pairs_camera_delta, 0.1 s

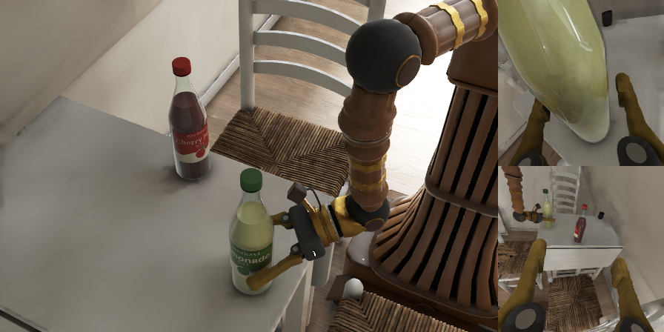R 190 -496 1184, -61 76 -23, -74 -44 51, 100. L -2 144 989, -93 35 10, -20 -72 66, 100. Camera 1684, -1 -68 -74

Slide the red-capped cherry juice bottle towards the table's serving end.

R: position x=+0 y=+0 z=+0 | L: position x=+16 y=-7 z=-1
